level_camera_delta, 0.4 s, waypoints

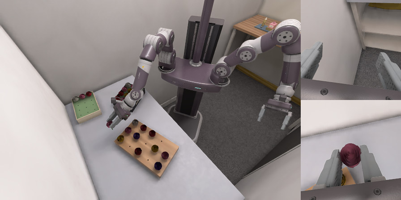R -257 722 443, -69 58 -43, -52 1 85, 34. L 607 729 420, -37 65 -66, -62 35 70, 94. Base. Camera 904, -4 77 64, 100 5 0

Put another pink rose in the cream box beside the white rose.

R378493594501537500498 L500500500500500500500
